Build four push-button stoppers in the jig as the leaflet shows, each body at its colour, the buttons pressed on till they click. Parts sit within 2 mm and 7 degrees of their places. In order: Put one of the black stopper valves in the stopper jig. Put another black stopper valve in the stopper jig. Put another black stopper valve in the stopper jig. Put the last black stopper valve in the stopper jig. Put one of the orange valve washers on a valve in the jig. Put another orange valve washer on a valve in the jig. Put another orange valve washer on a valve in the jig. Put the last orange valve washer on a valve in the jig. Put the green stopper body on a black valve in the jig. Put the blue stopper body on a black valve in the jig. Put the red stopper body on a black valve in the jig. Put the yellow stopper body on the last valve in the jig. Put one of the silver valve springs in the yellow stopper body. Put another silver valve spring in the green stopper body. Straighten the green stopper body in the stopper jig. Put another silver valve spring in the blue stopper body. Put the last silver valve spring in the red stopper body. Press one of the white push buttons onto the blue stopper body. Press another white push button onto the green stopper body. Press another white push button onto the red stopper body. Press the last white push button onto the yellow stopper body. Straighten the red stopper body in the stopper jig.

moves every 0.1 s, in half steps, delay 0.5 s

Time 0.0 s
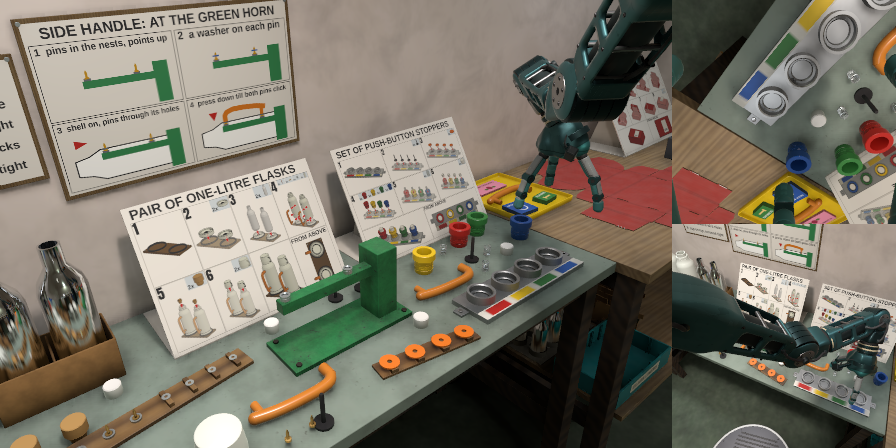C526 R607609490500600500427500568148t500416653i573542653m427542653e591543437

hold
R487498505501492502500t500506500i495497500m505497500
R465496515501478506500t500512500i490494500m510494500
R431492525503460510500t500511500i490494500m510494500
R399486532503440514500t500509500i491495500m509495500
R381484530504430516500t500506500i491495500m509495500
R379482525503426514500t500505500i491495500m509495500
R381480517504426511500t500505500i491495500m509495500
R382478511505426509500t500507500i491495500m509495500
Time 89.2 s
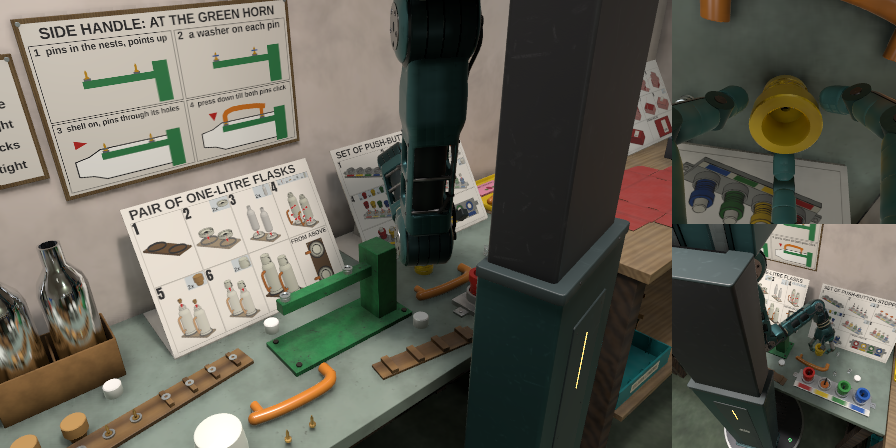C526 R545649509500600500405500470057t500463653i532518653m468518653e532602440

R503482498t500506498i492495497m508495497
R512460493500502500500
R531440482500504500500
R552430471500504500500
R570438461500506500500
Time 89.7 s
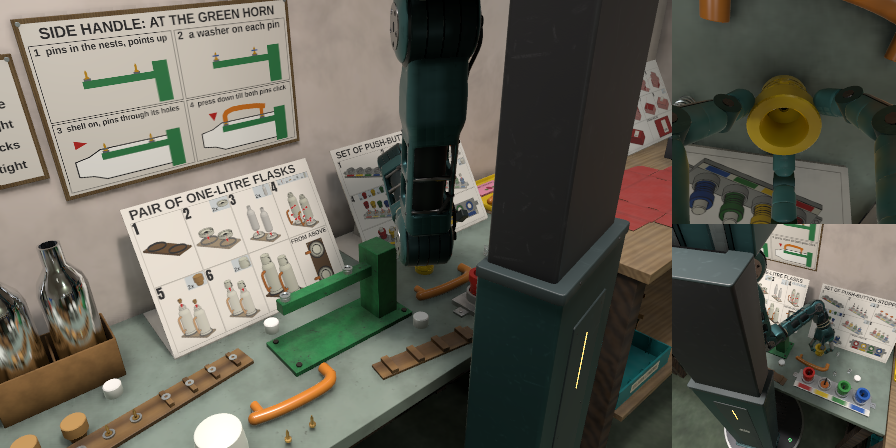C526 R545649509500600500405500470050t500467653i529517653m471516653e532602439

R582450454500508500500
R589458450499508498500
R590464447499508498500
R588470448499508498500
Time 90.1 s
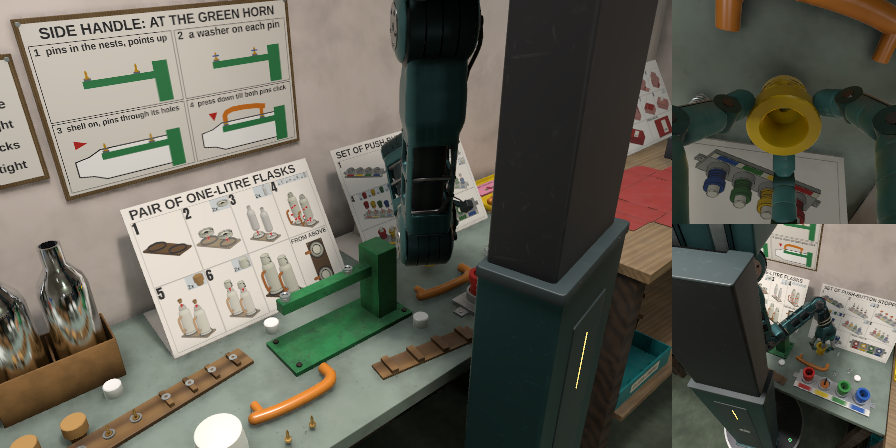C526 R548641508500600500404500472048t500467652i528516653m472516653e532602439

R584478453499508498500
R565494465499506498500
R545510477499504498500
R521512488
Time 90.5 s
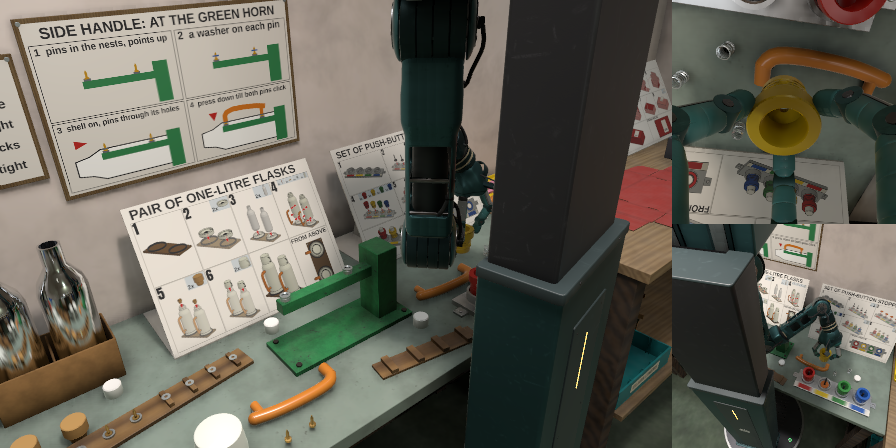C526 R565629498499600501403500477048t500468652i528516653m472516653e534602437

hold
hold
hold
R498508501
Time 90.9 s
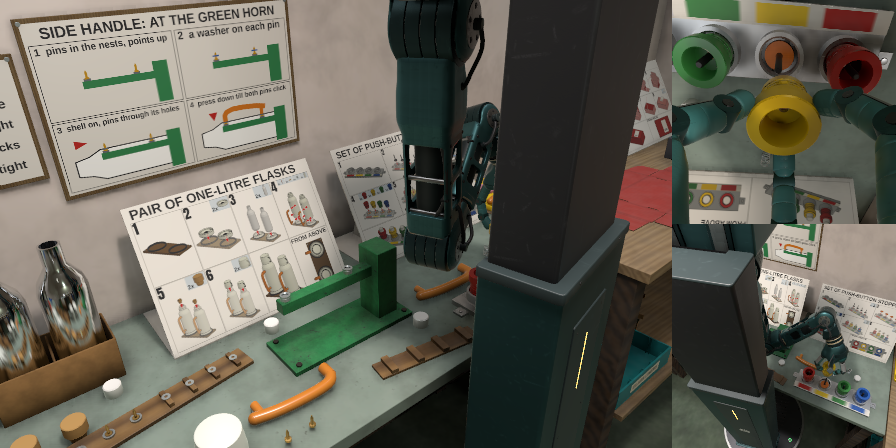C526 R583625488499600500402499482048t500468652i528516653m472516653e537602437

R498518501
R498520501
R498518501
R498520501
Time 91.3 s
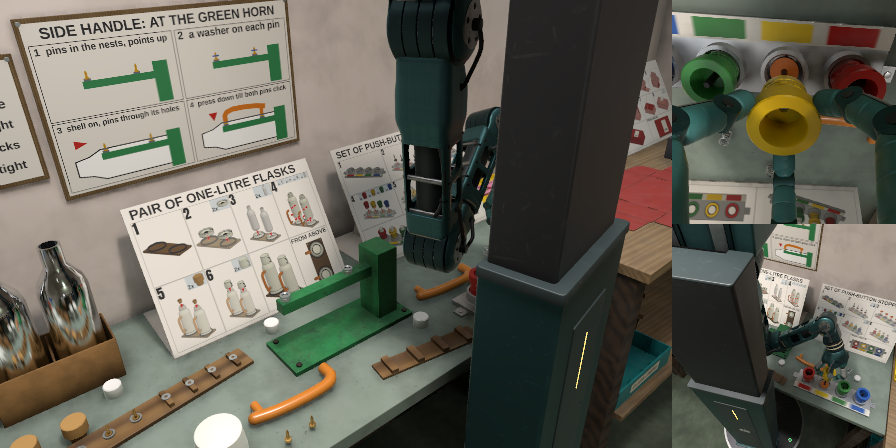C526 R585626486500600500401500483048t500468652i528516653m472516653e536602436

R500526500
R500540500
R500552500
R500550500
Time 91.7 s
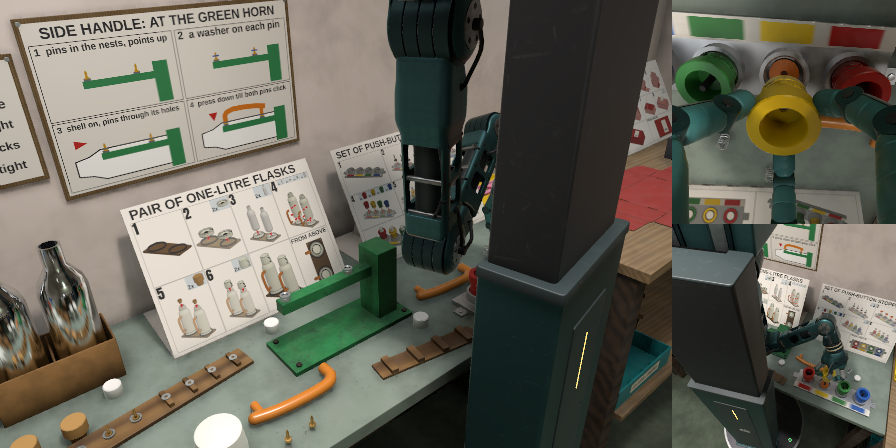C526 R585629487500600500401500483048t500468652i528516653m472516653e535602435

R500538500
R499522498
hold
hold
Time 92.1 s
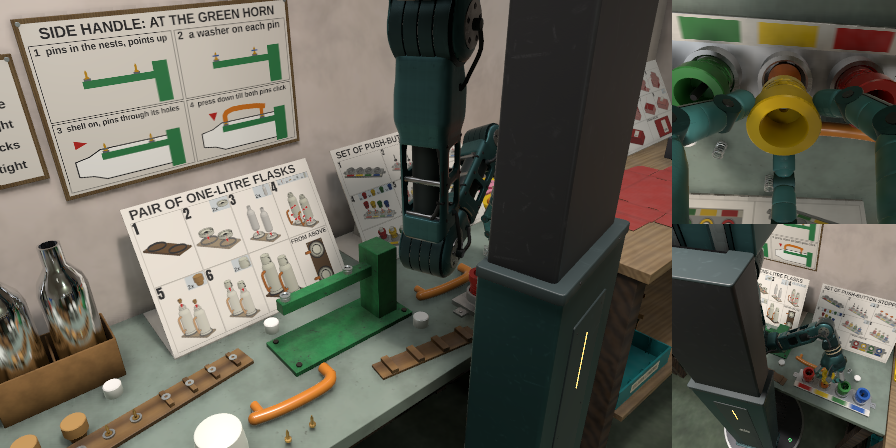C526 R585637487500600500401500483048t500468652i528516653m472516653e533603432

hold
Rt500503499i496498499m504498499
Rt500499500i499500500m501500500
Ri501500500m499500500
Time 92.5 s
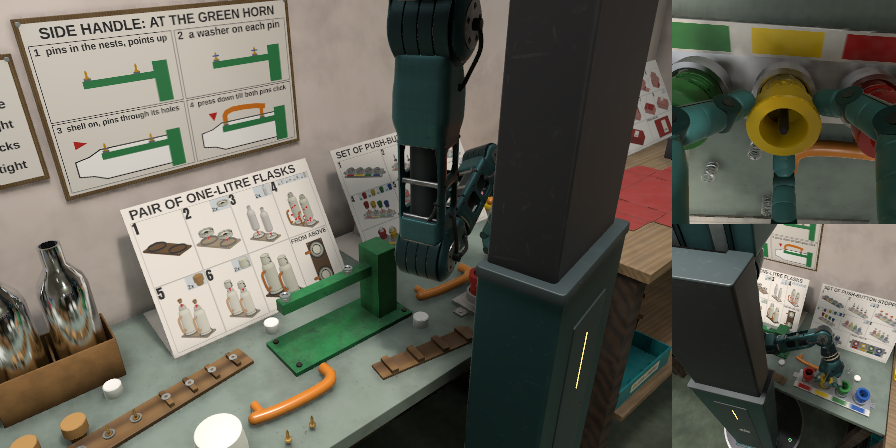C526 R585644487500600500401500483048t500468652i528516653m472516653e532603430

R500498500t500498500i502501500m499501500
R500486500t500498500i502501500m498501500
R501474502t500497500i502501500m497501500
R501480502t500494500i506503500m494504500
R500492500
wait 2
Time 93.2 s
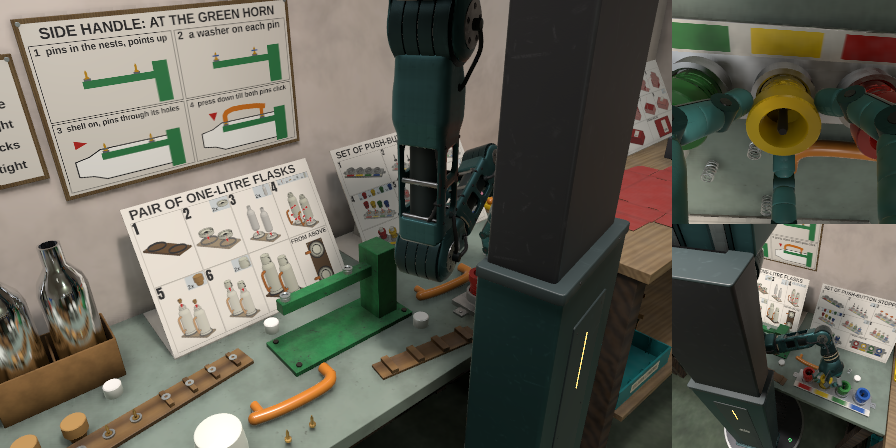C526 R585644486500600500401500483052t500465652i530517653m471517653e532603430

R500482500t500503500i497498500m503498500
R497464506500498500500t500509500i495497500m506497500
R491462525500492500500t500510500
R485470547500484500500t500505500i495497500m505497500
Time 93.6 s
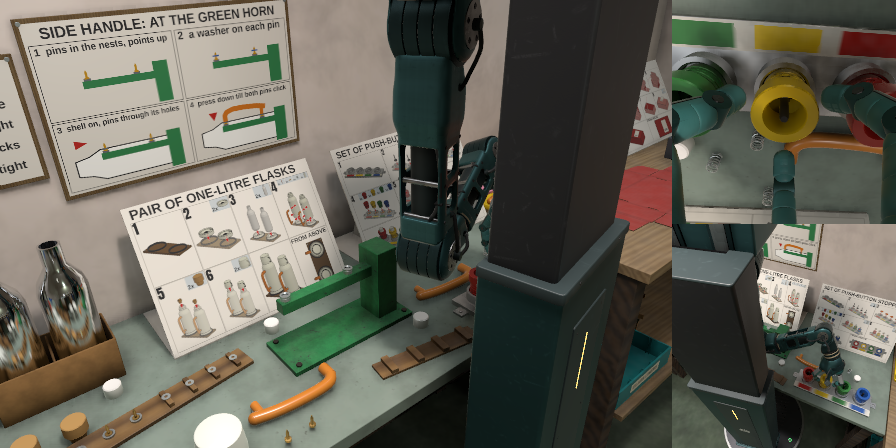C526 R585640487500600500401500483065t500459652i535520653m465520653e533603431

R477488570500476500500t500503500i495497500m505497500
R471510583500470500500t500502499i496498499m504498499
R476536571500474500500t500507498i493496497m507496497
R484556548501484502500t500501500i499499500m501500500
